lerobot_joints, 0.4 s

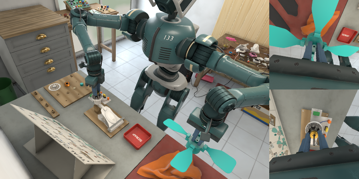R joints 101 35 -109 108 -84 76 -43, 425 -125 970, -1 0 -100, -92 -39 0, 23. L joints 116 81 -105 107 -82 100 -152, 386 415 1076, -1 -1 -100, 2 -100 1, 13. Torso joints 431. Base. Camera 821 459 1615, -58 -47 -67, -68 73 7
{"right_j1.pos": 101.2, "right_j2.pos": 35.5, "right_j3.pos": -108.7, "right_j4.pos": 108.0, "right_j5.pos": -84.5, "right_j6.pos": 75.5, "right_j7.pos": -42.8, "right_grip.pos": 21, "left_j1.pos": 116.4, "left_j2.pos": 80.6, "left_j3.pos": -104.9, "left_j4.pos": 107.4, "left_j5.pos": -82.1, "left_j6.pos": 99.6, "left_j7.pos": -152.1, "left_grip.pos": 12, "t1.pos": 430.5, "forward.pos": 0.0, "left.pos": 0.0, "turn_left.pos": 0.0}

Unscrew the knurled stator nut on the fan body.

{"right_j1.pos": 100.0, "right_j2.pos": 36.1, "right_j3.pos": -107.4, "right_j4.pos": 108.4, "right_j5.pos": -85.5, "right_j6.pos": 76.4, "right_j7.pos": -94.2, "right_grip.pos": 0, "left_j1.pos": 116.4, "left_j2.pos": 80.6, "left_j3.pos": -104.9, "left_j4.pos": 107.4, "left_j5.pos": -82.1, "left_j6.pos": 99.5, "left_j7.pos": -152.1, "left_grip.pos": 0, "t1.pos": 431.3, "forward.pos": 0.0, "left.pos": 0.0, "turn_left.pos": 0.0}
